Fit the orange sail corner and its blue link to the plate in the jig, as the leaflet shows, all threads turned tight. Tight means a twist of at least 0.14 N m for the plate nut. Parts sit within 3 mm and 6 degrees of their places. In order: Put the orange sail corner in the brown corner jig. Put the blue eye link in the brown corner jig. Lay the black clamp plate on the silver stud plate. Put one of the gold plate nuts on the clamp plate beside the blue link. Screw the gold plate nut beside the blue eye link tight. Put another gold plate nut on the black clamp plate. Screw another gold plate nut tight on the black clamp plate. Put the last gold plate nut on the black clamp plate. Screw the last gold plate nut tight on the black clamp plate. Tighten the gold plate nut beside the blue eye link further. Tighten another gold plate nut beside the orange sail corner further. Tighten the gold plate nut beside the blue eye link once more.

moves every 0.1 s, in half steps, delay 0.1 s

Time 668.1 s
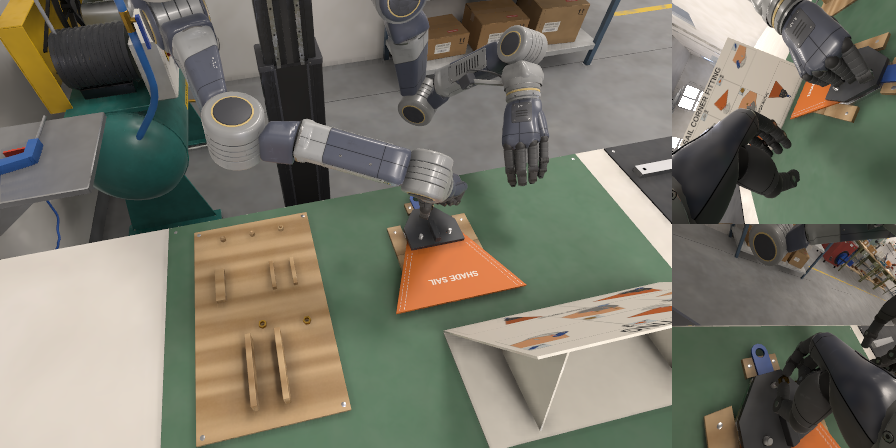C552 R543667391500600500552500585002t517535606i518559608m506545562r490543556l478542551e458603379 L584650399525593471533520592030t515476625i521431626m504431625r488430622l473428609e547661475

hold
hold
R498500500
R496504499e506498501
R492510500e504500499
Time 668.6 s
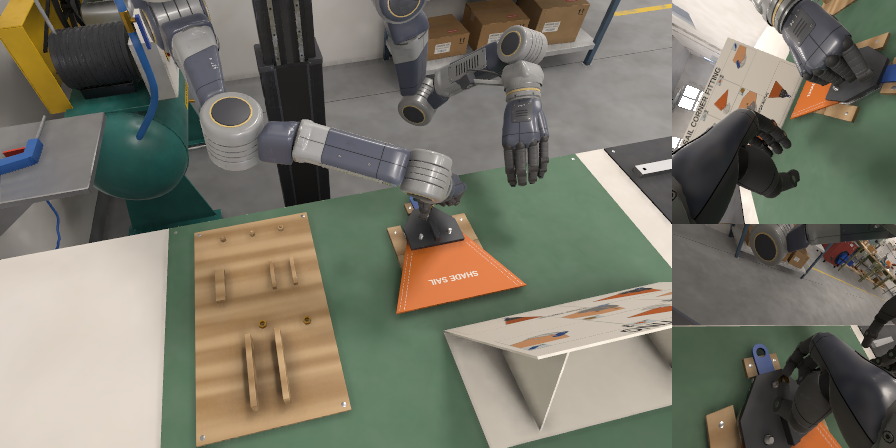C552 R542667391500600500552500585002t517535606i518559608m506545562r490543556l478542551e457603379 L584650399525593471533520592030t515476625i521431626m504431625r488430622l473428609e547661475

R494510501
R496508501
R496508503
R496508503
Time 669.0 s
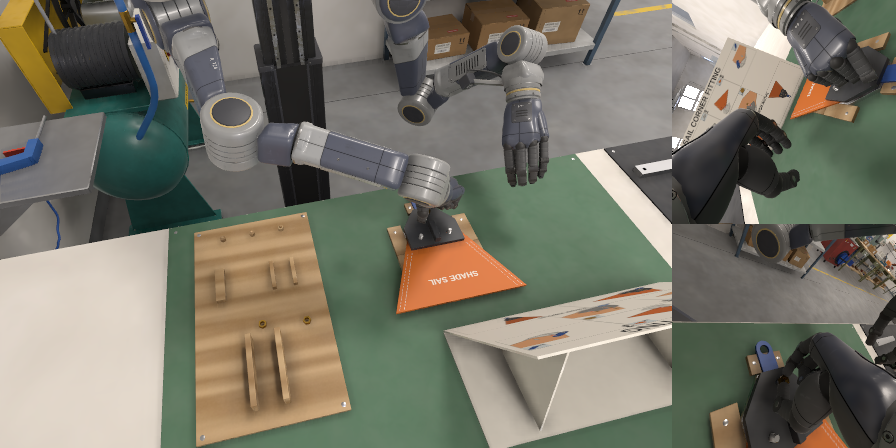C552 R542669390500600500552500585002t517535606i518559608m506545562r490543556l478542551e457604379 L584650399525593471533520592030t515476625i521431626m504431625r488430622l473428609e547661475

hold
hold
R498502498498536502500
R498504498498570502500e437486471
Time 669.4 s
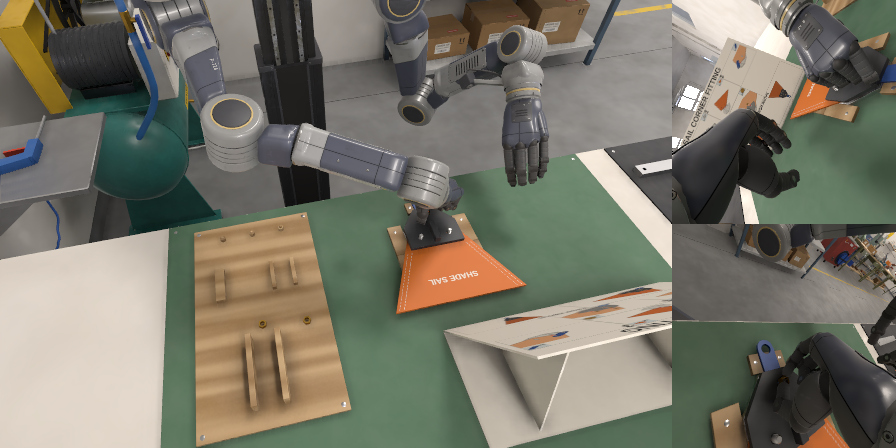C552 R542670390500600500555500583002t516535606i518559608m506545562r490543556l478542551e454604378 L584650399525593471533520592030t515476625i521431626m504431625r488430622l473428609e547661475

R497502496500580498500e441464470
R495502497500578500500
R495502497500572500500e484430489
R495502497500560500500
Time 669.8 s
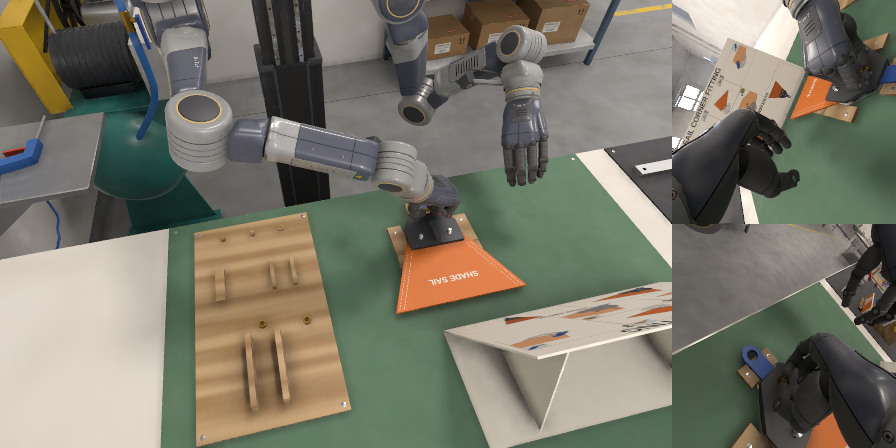C552 R542670390499600500589501545002t517535606i518559608m506545562r490543556l478542551e446597373 L584650399525593471533520592030t515476625i521431626m504431625r488430622l473428609e548661475

R496502499500552500500
R496502499500548500500
R496502499500540500500t502515491i503485491
R496502499500524500500t501504498i501495498
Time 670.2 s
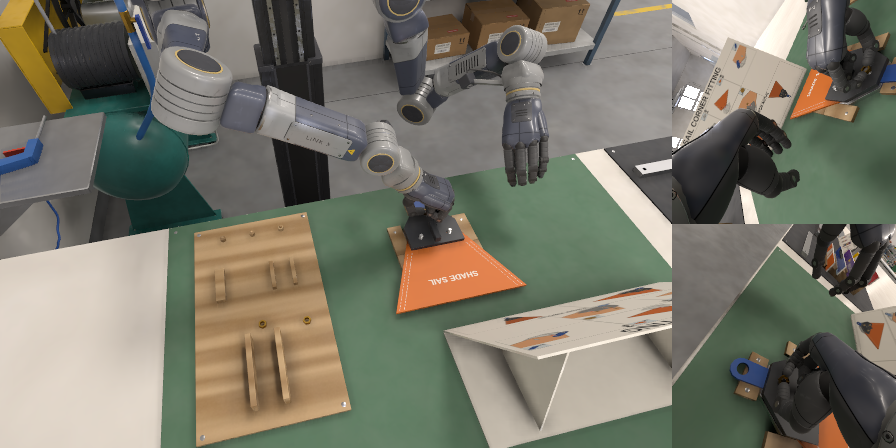C552 R541670390500600500600500505002t517535606i518559608m506545562r490543556l478542551e449580375 L584650399525593471533520592030t515476625i521431626m504431625r488430622l473428609e547661475

R496502499500506500500t500499500i500501500
R498502500498484500500t500497500i500502500e474546483
R498502500498466500500t499496500i499504500e452592471
R498500500500458500500t500496501i499504500e457604478
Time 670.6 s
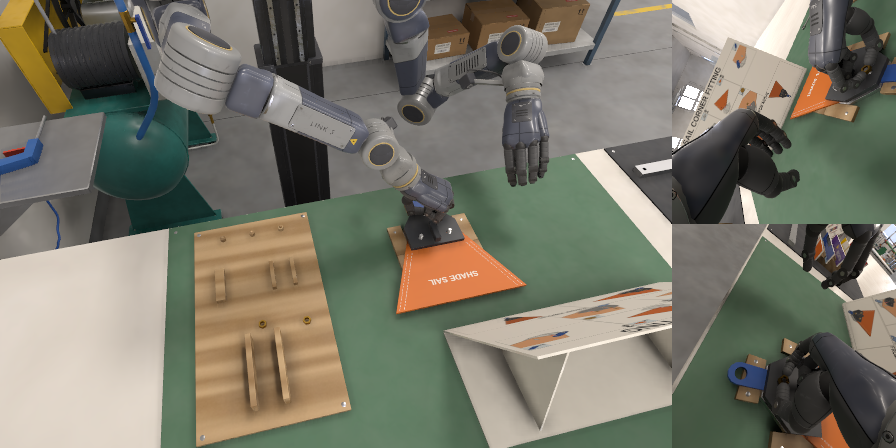C552 R541670390499600500600501504005t517533606i519560608m506545562r490543556l478542551e447584374 L584650399525593471533520592030t515476625i521431626m504431625r488430622l473428609e547661475

R500498500500450500500t500497500m500500501r500500501l500500501e468604492
R501496504500436500500m500499505r500500503l500498504e487612507
R499496504500428500500i500501500m500498507r500499504l501497504e514606522
R497502505500420500500t501505500i501495500m500499511r500497509l501498508
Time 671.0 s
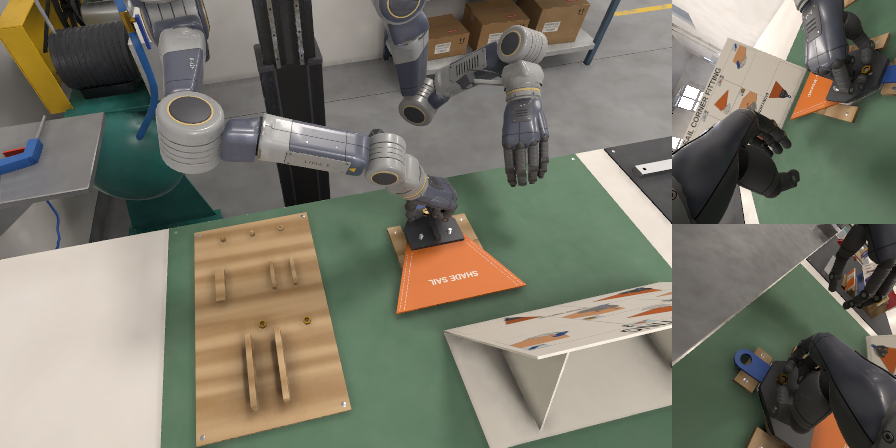C552 R542670390499600500592501538009t517530606i518563608m506545564r490543557l478541552e444601373 L584650399525593471533520592030t515476625i521431626m504431625r488430622l473428609e548661475

R498502502500416500500
R499498504500432498500r500499505
R498498502500464498500i499501500
R496498501498506500500t500501499i500497499
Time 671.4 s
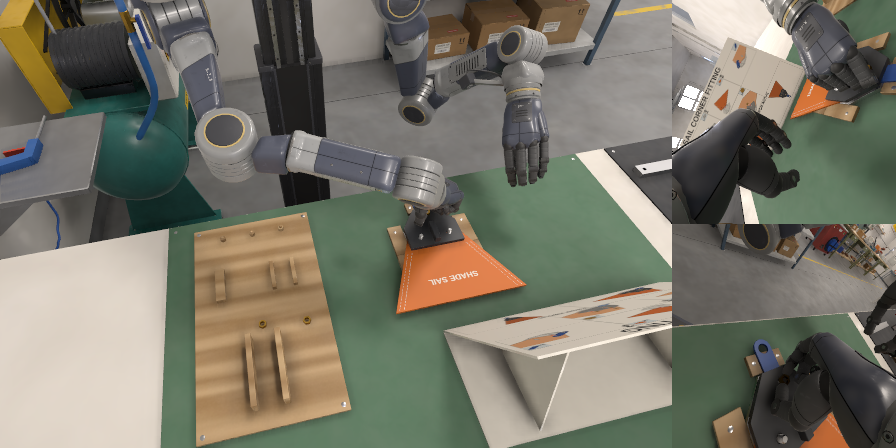C552 R542670390500600501557500582003t517533606i519559608m506544574r490540566l479539559e455610380 L584650399525593471533520592030t515476625i521431626m504431625r488430622l473428609e547661475

R496498499498550500500t501507496i502490495m500500497r500500498l500500498
R496498499500574500500t501514492i503484491r500500497e432502474
R496498499500578500500t502512493i503487492m500500497l501500497
R496498499498576500500t501511495i501488494m500500497r500500497l501501497e453470478
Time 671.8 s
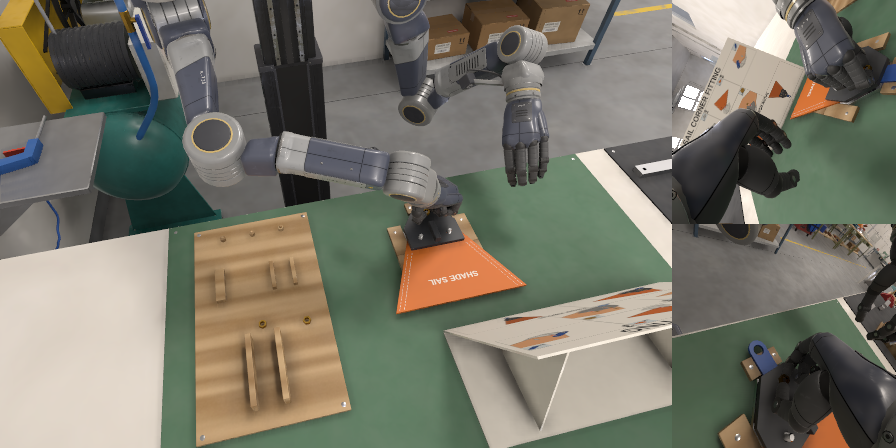C552 R542671390499600500578500563001t517535605i520557607m506544572r490540564l479539558e448611377 L584650399525593471533520592030t515476625i521431626m504431625r488430622l473428609e547661475

R496496499498572498500t502509496i501491496m500500497r500500497
R496498501500568498500t501507497i501493497m500500497l500500498e484468489
R496498501502564500500t501505498i501495498r500500498l500500498e489500498
R496498501502542500500t500502499i500498499m500500501r500500501l501500500
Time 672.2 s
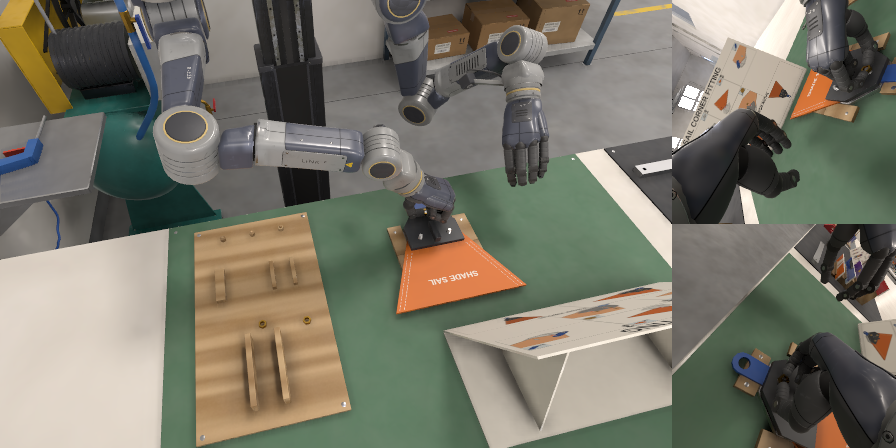C552 R541671390499600499599501514001t518535606i518557608m506544569r491540561l479540555e440604373 L584650399525593471533520592030t515476625i521431626m504431625r488430622l473428609e547661475

Rt500500499i500500499l500500501
R498498502500480500500t500498499i500501499e502496500
R498498502500452500500t500497501i500502499
R500498500500438500500t500496501i500503499
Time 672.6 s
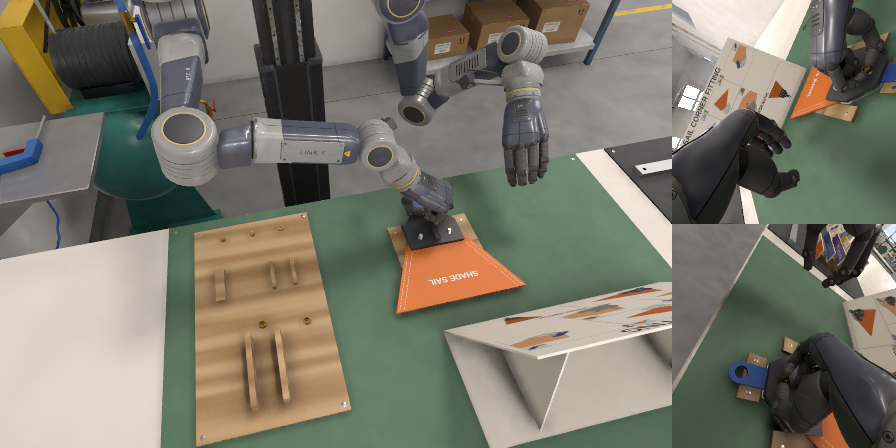C552 R541670390499600500600501507003t517533606i518559608m506544570r491540562l479540556e440606373 L584650399525593471533520592030t515476625i521431626m504431625r488430622l473428609e547661475

R500500502500430500500t500497500
R501498504500424498500t500499499i499503500
R499498504500420498500t500503499i500499500m500500505r499500504l500499504
R499500504500414498500t501510497i501492497m500500503r499500502l500499502
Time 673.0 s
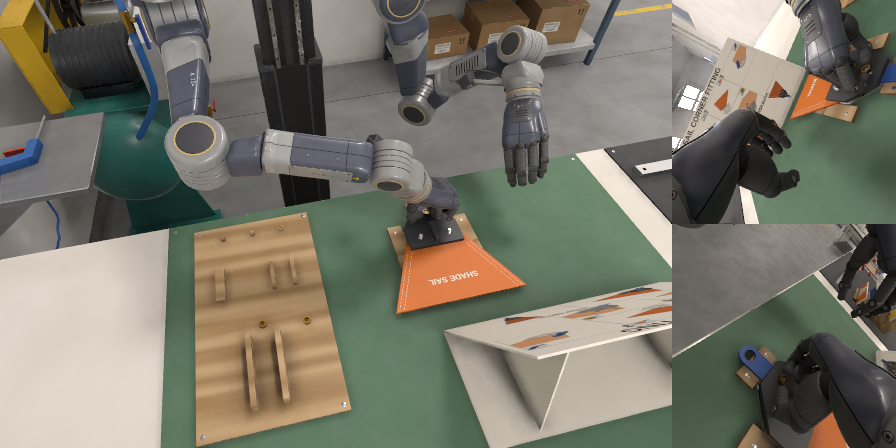C552 R542670390499600500582500557008t517530606i518563607m506544570r491540562l479540556e448612377 L584650399525593471533520592030t515476625i521431626m504431625r488430622l473428609e547661475

R499500504500430498500t500504501i500496501m500500504r500500504l500499503
R498498502500464500500t500503499i500498499m500500501r500500501
R496498501498508500500t501510495i502492496m500500498r500501499l501501499
R496500499498552500500t502517489i503486490m500500497r500500497l501501497e449502477
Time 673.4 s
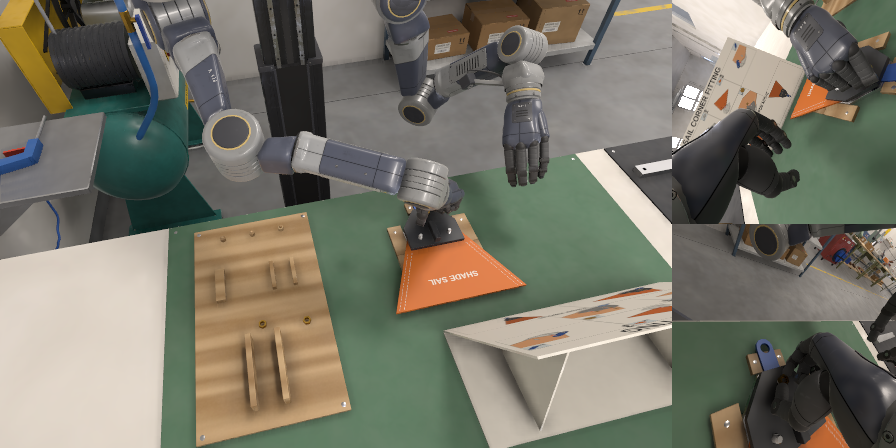C552 R542670390500600501553499585003t518534606i518559607m506543574r490540565l478539559e457612381 L584650399525593471533520592030t515476625i521431626m504431625r488430622l473428609e547661475

R494500499498574500500t502515492i503487492m500500497
R494498501500578500500i502485492m500500497r500500497l501500498
R496498501500578500500t501513494i502487494m500500497r500500497l500500498e451476479
R496500501500576500500t501512494i502488494m500500497l500500498
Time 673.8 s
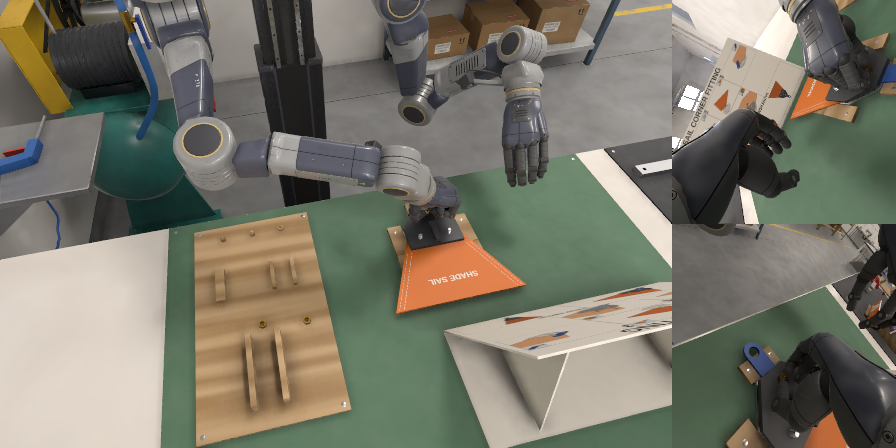C552 R542670390499600500590501544001t518535606i519559607m506544570r490540562l479540556e442610375 L584650399525593471533520592030t515476625i521431626m504431625r488430622l473428609e547661475

R494500503500572500500t500510494i501490494m500500497r500500497l500500498e482484491
R496500503500562500500t500507496i500493496r500500498e486512501
R498500502500538498500t501502499i502498499m500500501r500500501l500500501
R498500502500508498500t501499500i501501500
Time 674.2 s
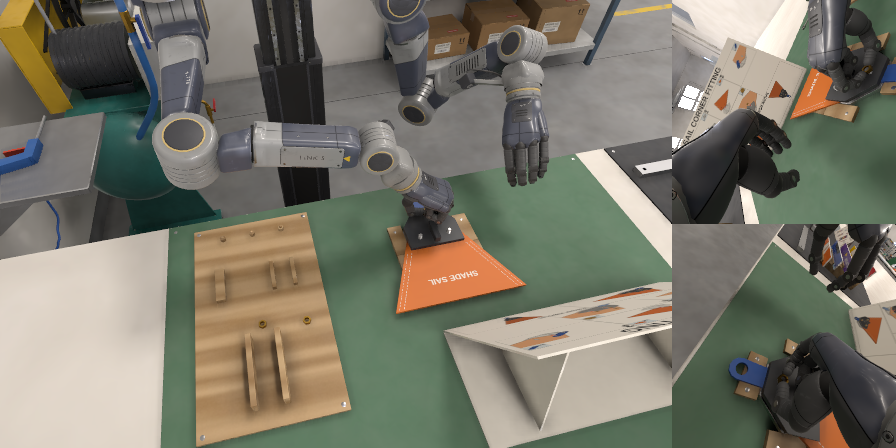C552 R541670390499600501600501497001t518535606i519559607m506544566r490540559l479540554e439609374 L584650399525593471533520592030t515476625i521431626m504431625r488430622l473428609e547661475

R498500502498472500500t501498500i501503500e504496499
R500500502498446500500t500496501i500504500
R500498502500432500500i501503500
R498498500500426500500
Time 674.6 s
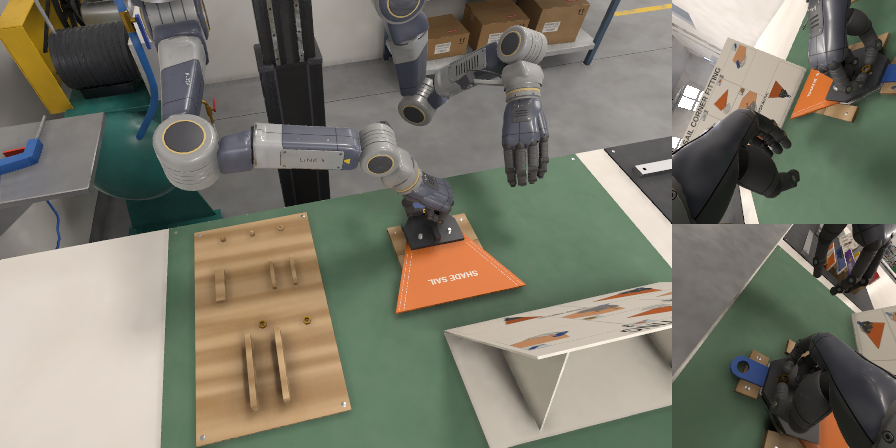C552 R541670390499600500598501522006t519532606i520562607m506544568r490540561l478540555e441611375 L584650399525593471533520592030t515476625i521431626m504431625r488430622l473428609e548661475

R498498502500424500500t499502500i498499500m500500506r500500505l500499504
R501498504500420500500t499503499e563504523
R499500504500416498500t500509496i499493497m500500503r500501502l501500502
R499498504500440498500t500503500i500496501m500500502r500500502l501500502
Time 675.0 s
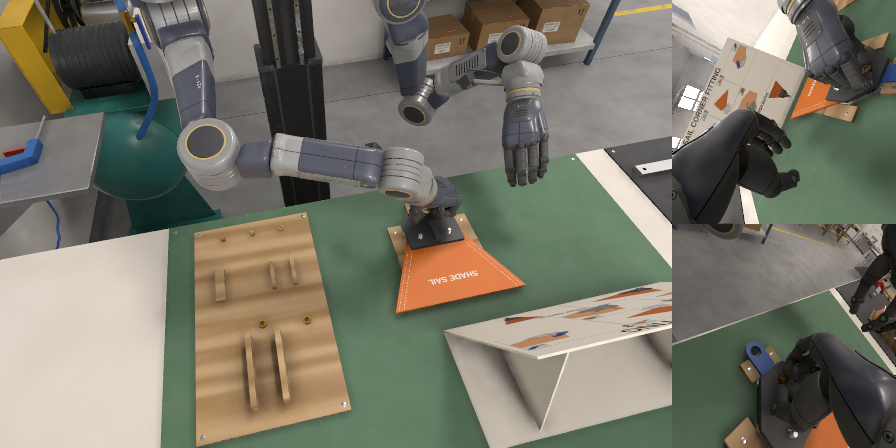C552 R542670390499600500574501567005t518532607i519562607m506543573r490540565l478539558e449613378 L584650399525593471533520592030t515476625i521431626m504431625r488430622l473428609e548661475

R498498502500476500500t501506497i501494497m500500499r500500499l501500500
R496498501500520500500t501513493i502488493m500500497r500500497l500501498e478496490
R496500499498560500500t502517490i503485490r500500497l501500497
R494498499498578500500t502514492i503487492m500500497r500500497
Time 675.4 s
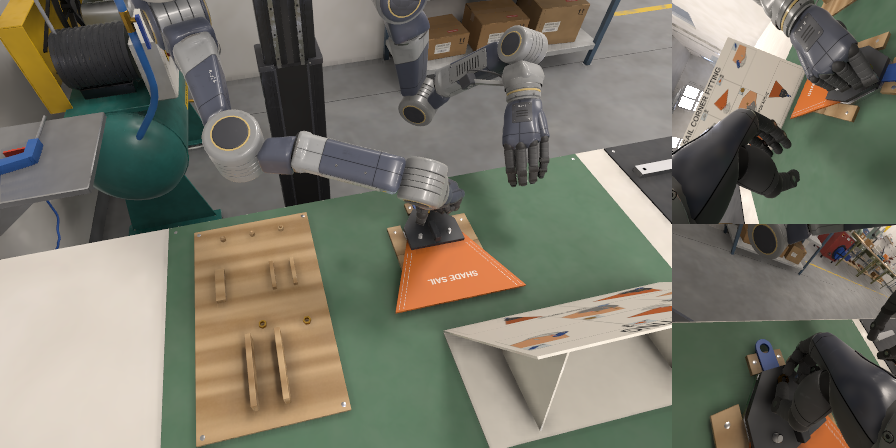C552 R542670390499600500565500576000t518536605i518559607m506543572r490540563l479539558e450612378 L584650399525593471533520592030t515476625i521431626m504431625r488430622l473428609e547661475

R496496501500580498500t501513493m500500497r500500497l500500498
R498498500500578498500t501511495i502488494m500500497l500500498e455476480
R498498500500574500500t501509495i500490494m500500497r500500497l500500498
R496498503502570500500t501508496i500491495m500500497r500500497l500501498e483494495
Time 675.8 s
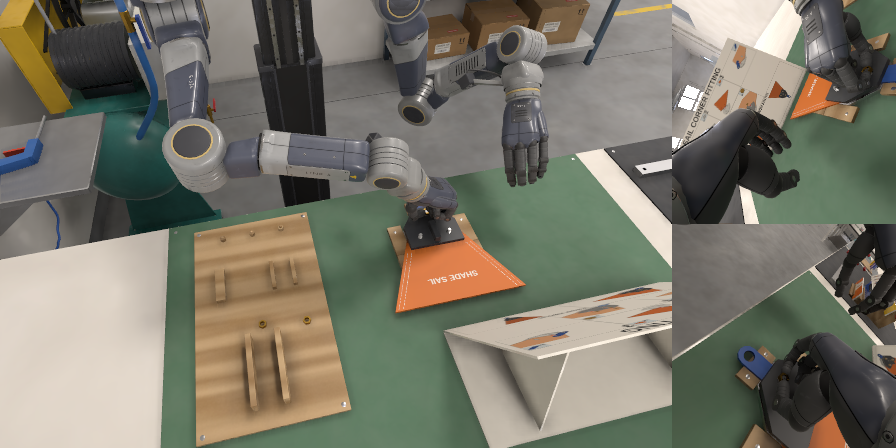C552 R541670390499600500594501533000t518537605i521559607m506543568r491540561l479539555e441610375 L584650399525593471533520592030t515476625i521431626m504431625r488430622l473428609e547661475

R496498501502556498500t501506497i500492496m500500497l500501498e489522504
R498498500500528498500i501493497m500500497r499501498l500501498
R498498500500508500500t500505498i500494497m500501498l500501498
Rm500501498
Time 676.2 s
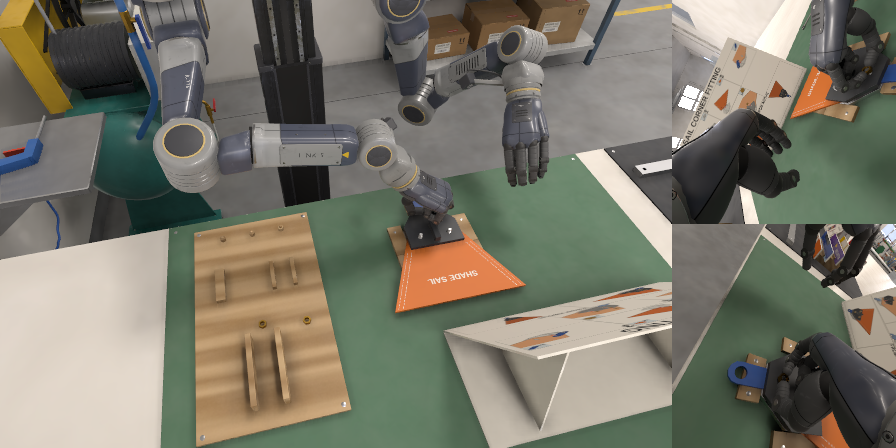C552 R541670390500600500600500496000t518536605i519559607m507543565r490540558l479540553e439611374 L584650399525593471533520592030t515476625i521431626m504431625r488430622l473428609e547661475

Rt500504498i500495497m500501499r500501499l500501499
Rt500502499i500497499
R498498500500502500500t500501500i501500500m500499501r500500501l500500501
R496498503500490500500t500499500i500501500r500499501l500499501e502494498
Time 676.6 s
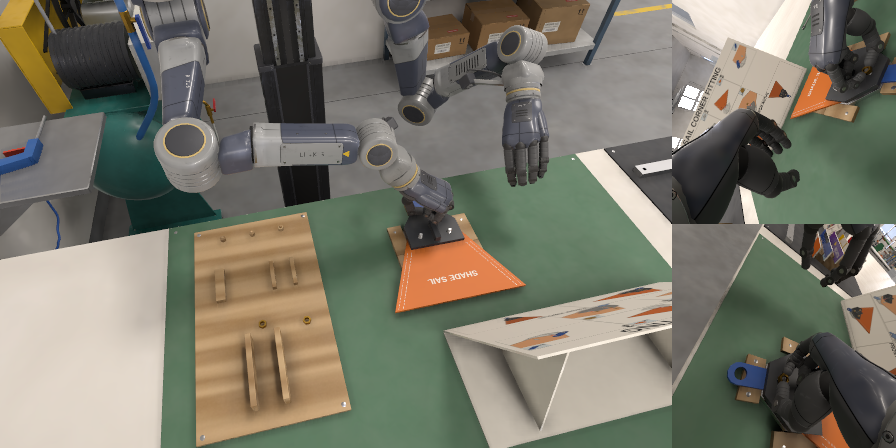C552 R541670390500600500600500495002t518535606i518559608m506545563r490541557l478541551e439611374 L584650399525593471533520592030t515476625i521431626m504431625r488430622l473428609e547661475

R498500502500460500500t500498501i500503500e504496499
R498500502500438500500t501496500i500504500
R499498504500428500500t500497500i500503500
R501498504500422500500m500500502r500500501l501500501
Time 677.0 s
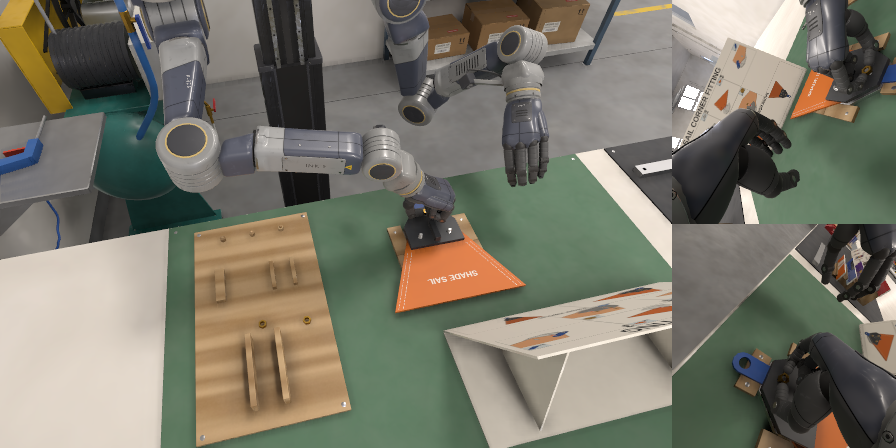C552 R541670390499600500596501527006t518533606i518563608m507543564r490540558l478540552e440611374 L584650399525593471533520592030t515476625i521431626m504431625r488430622l473428609e547661475

R501498504500418498500t499502500i499499500m500500510r500500508l501499507
R499500504500416498500t500508497i500492497m500500508r500500507l501499506e570498523
R499500504500426498500t500503500i500495500m500500508r500500506l500499506
R498496502500456498500t500507497i501493497m500501501r500500501l500500501
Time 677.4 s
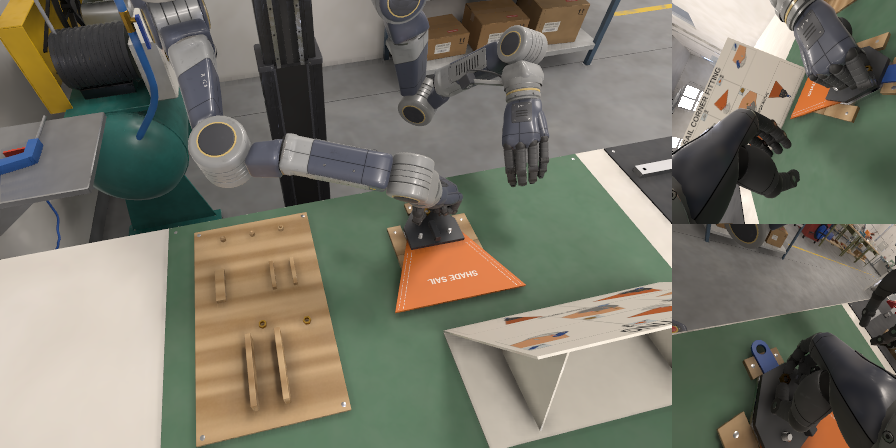C552 R542670390499600500563500578002t518535605i518561607m507543572r490540564l479539558e451614379 L584650399525593471533520592030t515476625i521431626m504431625r488430622l473428609e547661475

R496498503500496500500t502513493i503488493m500500498r500501498l500500498
R496498501498542500500t502518490i503485490r500500497l501500497e460506483
R496498499498572500500t502514492i502487491m500500497r500500497l501501497
R496498501500580500500i501487492m500500497r500500497l501501498e434496476
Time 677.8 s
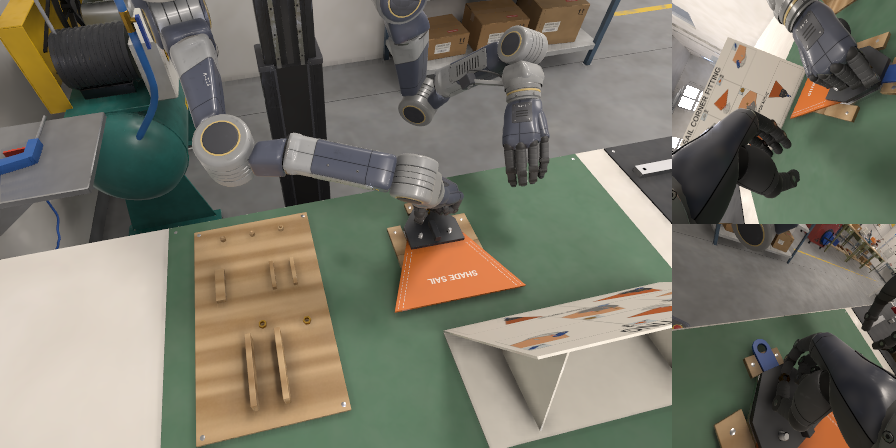C552 R542670390499600500576501565000t518537605i522559607m507543570r490540562l479539556e448614378 L584650399525593471533520592030t515476625i521431626m504431625r488430622l473428609e547661475

R496498501500578500500t502511494i499488494m500500497r500500497l501501498
R496498503500576500500t503510495i494491495m500500497l500500498
R498498502500576498500t504507496i493494496m500500497r500500497l500500498e472498493
R501496496500568498500t502504498i498496497m500500498r500500498e483528505
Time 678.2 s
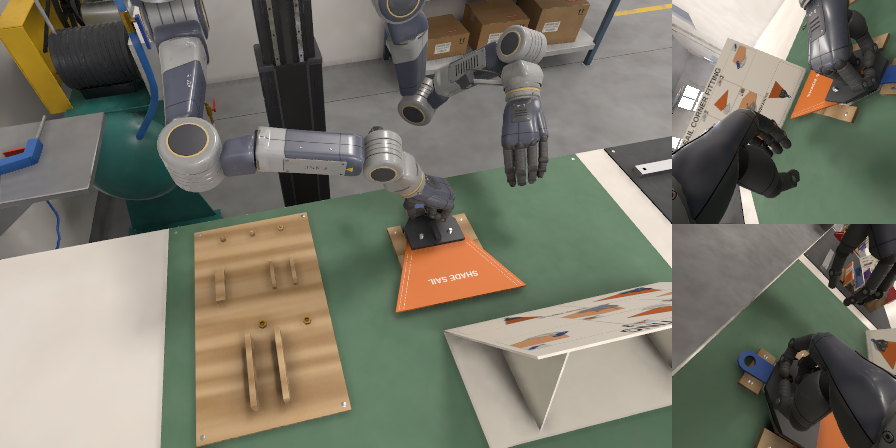C552 R541671391499600500598501520000t517539605i522556606m507543567r490540560l479540554e441611375 L584650399525593471533520592030t515476625i521431626m504431625r488430622l473428609e547661475

R500496492500542498500t499501500i502499500m500500501r500500501l500500501
R498496490498510498500t497498500i505501500m500500502
R498496492498472500500t497497500i504502500e504488497
R501498496500442500500t498497500i503503500e510492500
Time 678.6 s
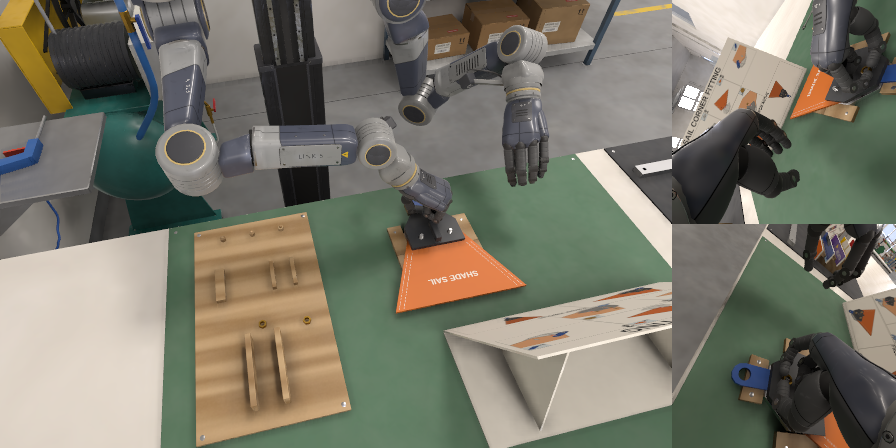C552 R541671391500600500600500500000t518537605i524557607m507543567r490540560l479540555e438615375 L584650399525593471533520592030t515476625i521431626m504431625r488430622l473428609e548661475

R502498498500426500500t499497501i502503500
R500498500500420500500t500496502i499504501m500500502r500500502l500500502
R501498504500418500500t501499501i494502501m500500507r500500506l500499505
R499500504500416500500t501501500i491501500m500500506
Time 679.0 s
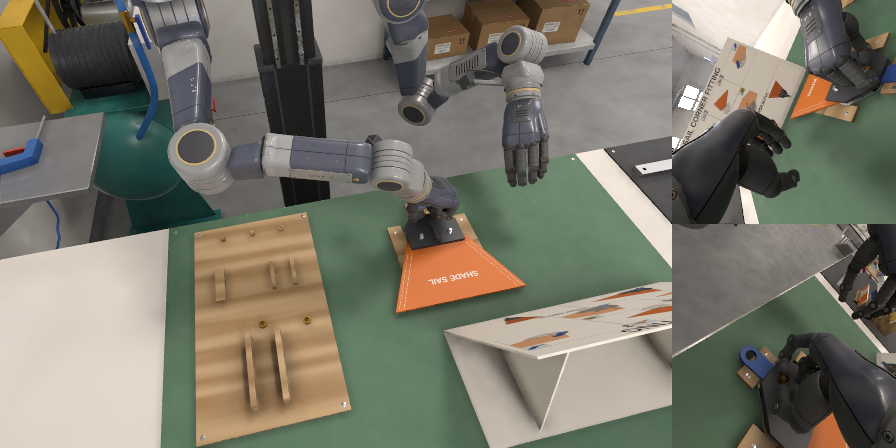C552 R542670390499600500581501559005t517532607i524562608m507543570r490540563l478540557e446615378 L584650399525593471533520592030t515476625i521431626m504431625r488430622l473428609e547661475

R499500504500422500500t502509496i495494497m500500502r500500502l501500502
R498496502500450498500t500503500i497497500m500500501r500500501l500500501
R498496502500488498500t501505497i500495498m500500499r500500499l500500499e511490502
R496498501500534500500t501512494i502490495m500500497r500500497l500500497
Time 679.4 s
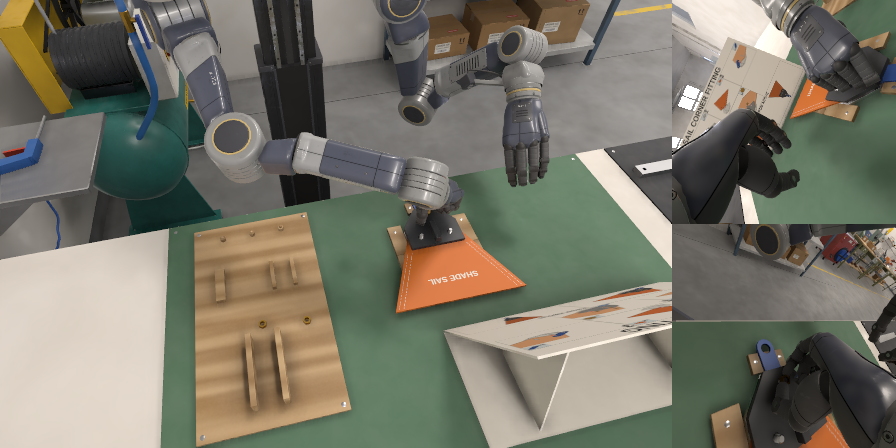C552 R542670390500600500554500584002t518534606i518560607m507543573r490540566l479539559e456614382 L584650399525593471533520592030t515476625i521431626m504431625r488430622l473428609e547661475

R496500499498570500500t502516490i503487492
R496498499498580500500t501514492i502489493m500500497r500500497e430506477
R494498501500580500500t501513493i500489494m500500497r500500497l501501498
R494498501500580500500t501511494i498490495m500500497l501501498e453508491
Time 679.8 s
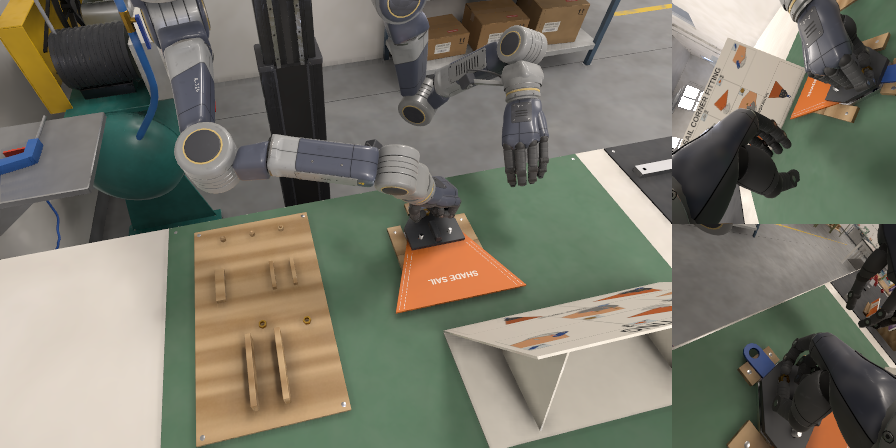C552 R542671390499600500587501549000t518536605i520559607m507543570r491540562l479539556e445615377 L584650399525593471533520592030t515476625i521431626m504431625r488430622l473428609e547661475

R496498501500580500500t501510495i502491495m500500497r500500497l501501498e469534506
R498498500500572500500t501506497i501494497m500500499r500500499l500500499e485550519
R498498498500544498500t500502499i500498499m500500501r500500501l500500501
R498498500500506498500t500499500i500501500m500500502
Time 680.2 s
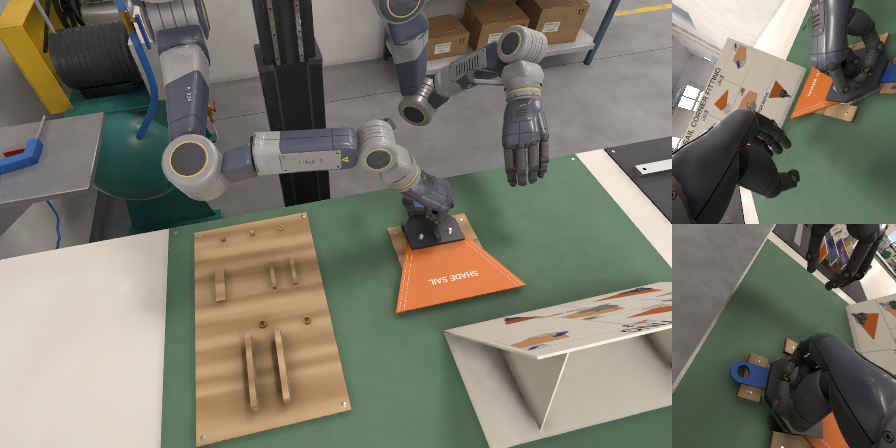C552 R541670390500600500600500495001t518536606i518560607m507543567r491540560l479540554e438622379 L584650399525593471533520592030t515476625i521431626m504431625r488430622l473428609e547661475

R498498500500462500500t500498500i500503500
R500498500500432502500t500497501i500503500
R500500502500420502500
R501500504500416500500t500499500i500500501m500500503r500500502l500499503
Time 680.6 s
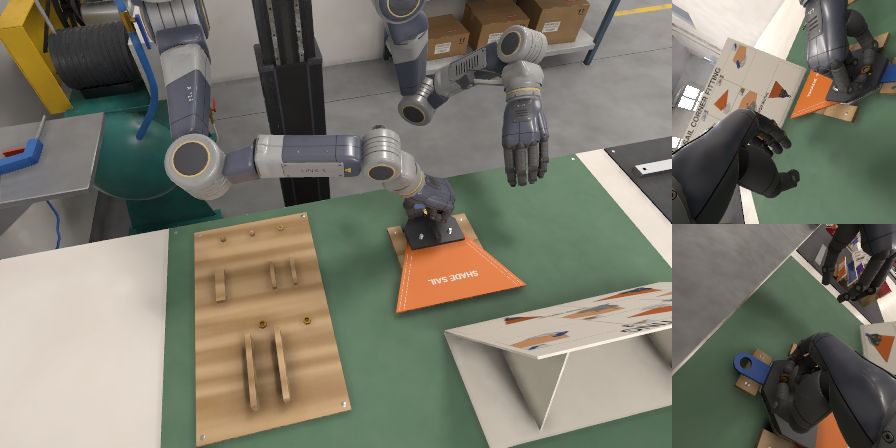C552 R541670390499600500596501529005t518533606i518563607m507543569r491540561l479540555e439621378 L584650399525593471533520592030t515476625i521431626m504431625r488430622l473428609e547661475

R499498504500414498500t500504498i500497499m499500505r499500505l500499504
R499498504500412498500t501512494i501490495m500500502r499500502l500499502
R499498504500432498500t500502499i500498499m500500503r500500503l500500502
R499496504500468498500t501507497i501493497m500500499r500500499l500500499
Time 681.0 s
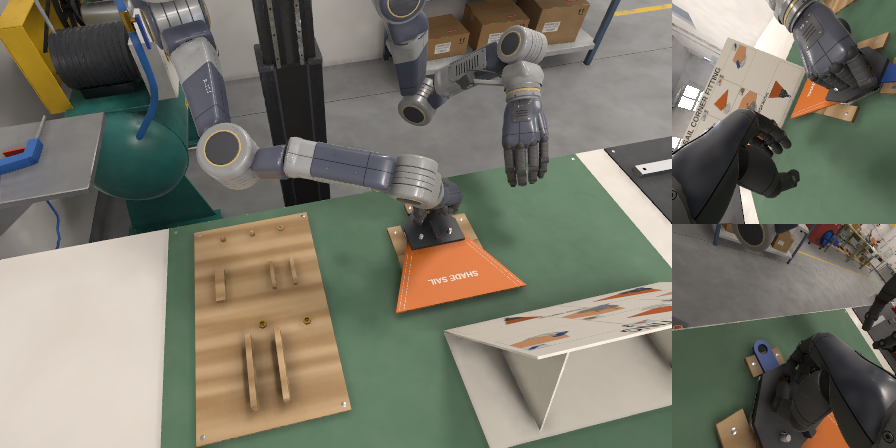C552 R542671390499600500560500580001t518536605i518560607m506543572r490540565l479539559e452619382 L584650399525593471533520592030t515476625i521431626m504431625r488430622l473428609e547661475

R498496502498512500500t501513493i502487493m500500497r500500497l501500497e489498494
R496498501498554500500t502516491i503485492r500500497l501500497
R495500497500580500500t502517490m500500497r500500497
R496500499500588500500t501515492i503487493m500500497r500500497l501500498e432514483
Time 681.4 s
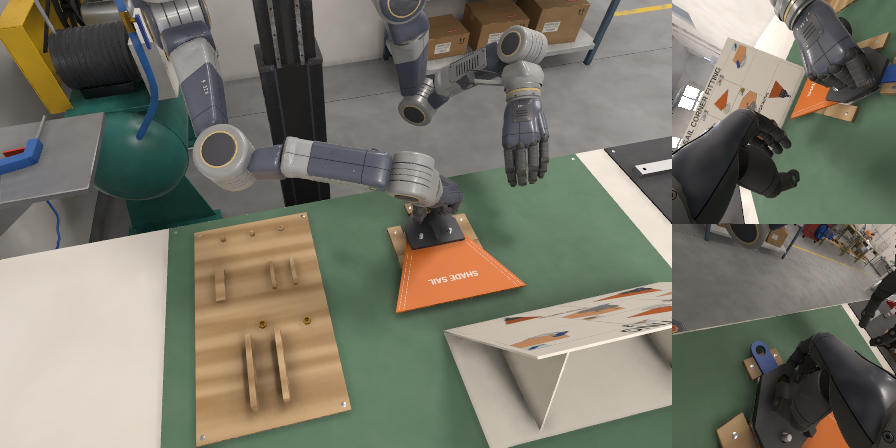C552 R542670390499600500579500561001t518536606i518560607m506543569r490540562l479539556e447620380 L584650399525593471533520592030t515476625i521431626m504431625r488430622l473428609e547661475

R494500501500588500500t501513493i502488494m500500497l500500498e444522494
R494500503500588500500t501511494i501490495m500500497r500500497l500500498e463552519
R496500501500578500500t500507496i499493496m500500499r500500499e484566534
R498500498500548498500t500502499i501498499m500500501r500500501l500500501
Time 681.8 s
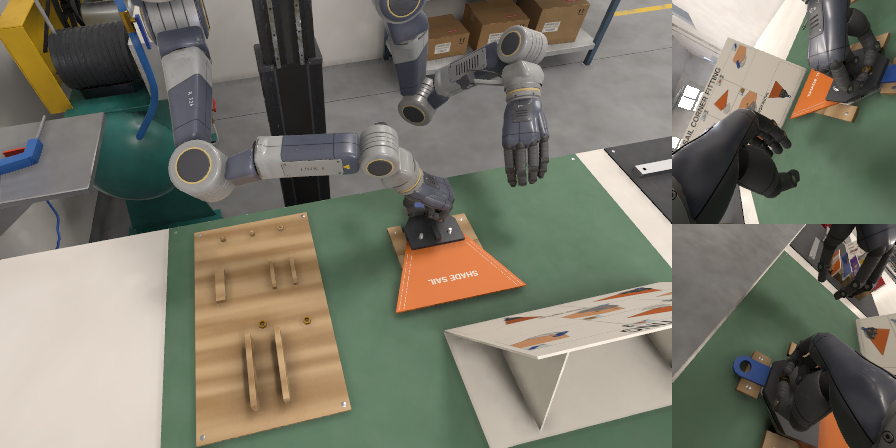C552 R541670390500600501600500502000t518536606i519560608m506543566r490540559l479539554e438629383 L584650399525593471533520592030t515476625i521431626m504431625r488430622l473428609e547661475

R498500498500508500500t501499500i502501500m500500502
R498500500500460502500t501497500i502502500
R500502502498428500500t500496501i501503500
R500500502500414500500t500497501e535468491
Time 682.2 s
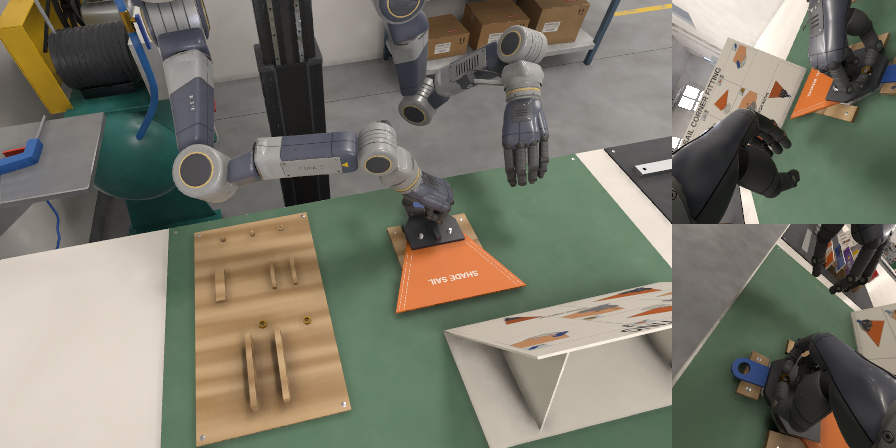C552 R541670390499600500599501516003t518534606i521562608m506543568r490540561l479539555e439630383 L584650399525593471533520592030t515476625i521431626m504431625r488430622l473428609e548661475

R498498502500408500500t499501500i498499500m500500506r500501506l500500505
R500496502500408498500t500504498i498497499r500501505l500500504
R501498506500414498500t500511494i499490495m500501503r500501502l500500502
R499498504500444498500t500500499i499499500m500501502r500500501l500500501
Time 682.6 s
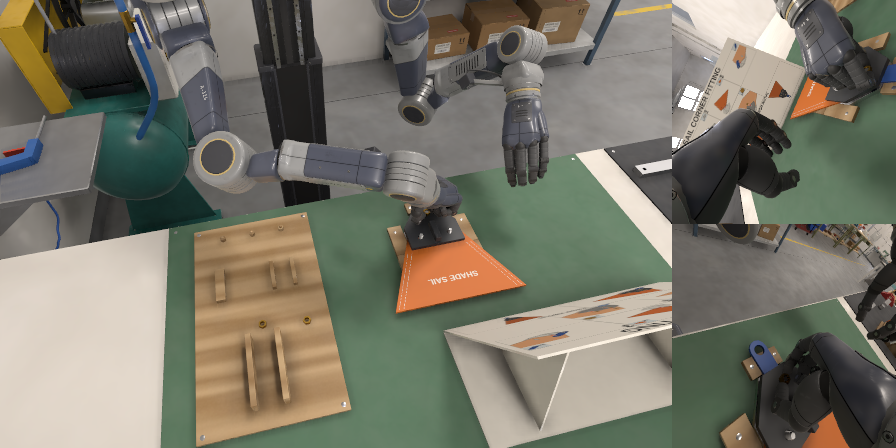C552 R542671390499600500567501574002t518535606i519561607m506543573r490540565l478539559e450623383 L584650399525593471533520592030t515476625i521431626m504431625r488430622l473428609e547661475

Rt501507497i501494497m500500499r500500499l501500499
R496498501500526500500t501513494i502488494m500500497r500500497l501500497e476506490
R496498499500564500500t502516492i503486492l501500497
R494500499500584500500t501515492m500500497
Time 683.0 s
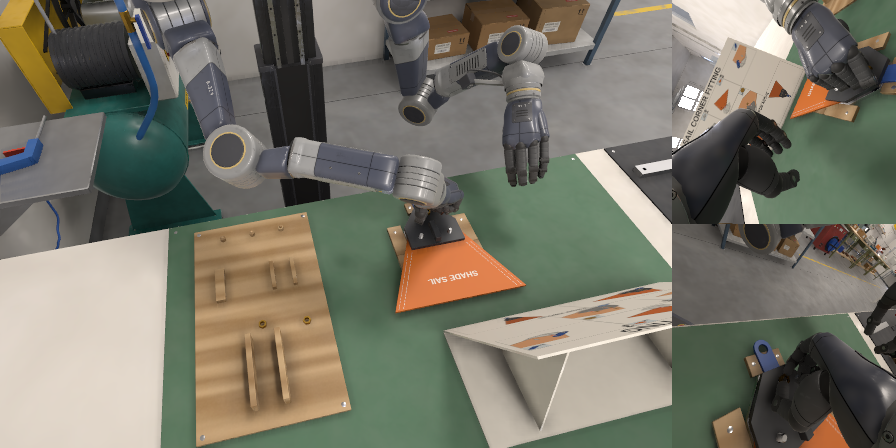C552 R542670390499600500572500570001t518536606i518560607m507544570r490540562l479539556e450623383 L584650399525593471533520592030t515476625i521431626m504431625r488430622l473428609e547661475

R494500501500592500500t501513493i503486493m500500497r500500497l500500498e435538498
R496500501500592500500t501511493i503488493m500500497l500501498e451540509
R496500501500590500500t500510494i501489494m500500497l500500498
R496500503500566500500t500505498i498494497m500500499r499500500l501500500
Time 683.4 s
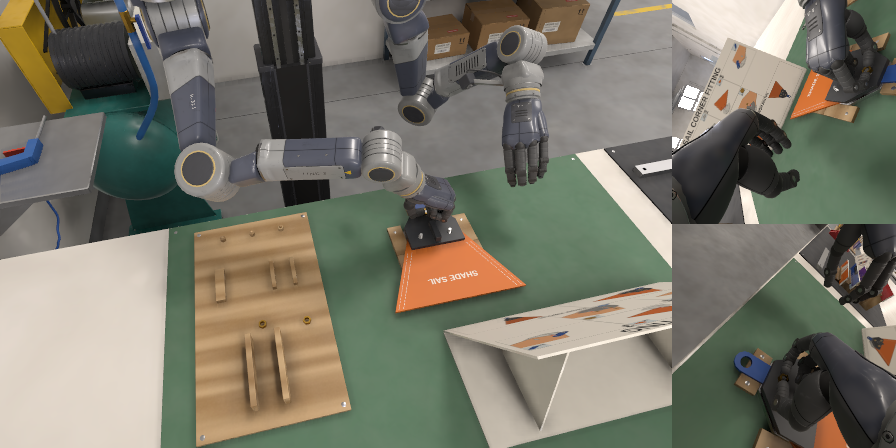C552 R541670390499600501600501508000t518536606i521560608m507544567r491540560l479540554e439630383 L584650399525593471533520592030t515476625i521431626m504431625r488430622l473428609e547661475

R498500500500532500500t500500501i499500500m500500502r500500502l500500501
R500500498500488500500t500499500i500502500l500500502
R500500500498444500500t500497501i500504500
R498500502498420500500t500497500e524468485
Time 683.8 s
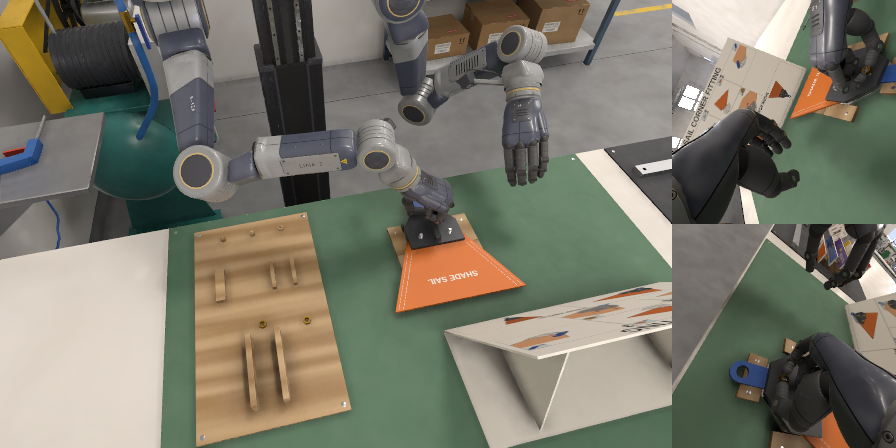C552 R541670390499600500600501506003t518535606i519561608m507544569r491540561l479540556e439631384 L584650399525593471533520592030t515476625i521431626m504431625r488430622l473428609e547661475

R500500502500412500500
R500498502500408500500t500501500i499499500m500500505r499500504l500499504
R499496504500408500500t500507497i500494497m500500504r499500503l500500502
R499496506502424498500t500503500i500495500m500500505r500500504l500500503
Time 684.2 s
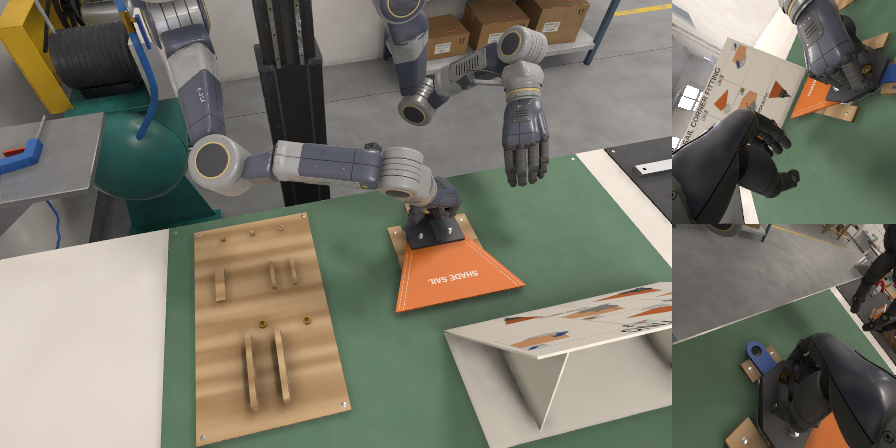C552 R542671390499600499568501573003t518534606i518562607m507543572r490540564l478539559e452622383 L584650399525593471533520592030t515476625i521431626m504431625r488430622l473428609e547661475

R499498504502458498500t500506497i501494497m499500500r500500501l501500500
R498498502500498498500t501513493i502489494m500500497r500500497l501500498
R496500501498542500500t502517489i503486491r500500497e459514486
R494500499498574500500t502516491i503487492m500500497r500500497l501500497
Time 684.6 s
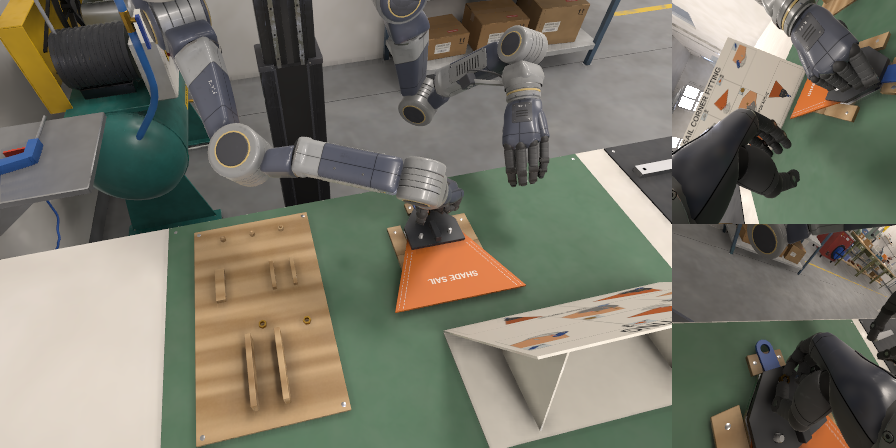C552 R542670390500600500560500580001t518536606i518560607m506544571r490540564l479539558e456621384 L584650399525593471533520592030t515476625i521431626m504431625r488430622l473428609e547661475

R494500499500588500500m500500497r500500497l501500498
R496500501500592500500t501513492i502488493m500500497l501500498e442542507
R496500503500592500500t501512493i498489494m500500497r500500497l500500498
R496498503500584498500t501511494i497490495m500500497r500500497l500500498
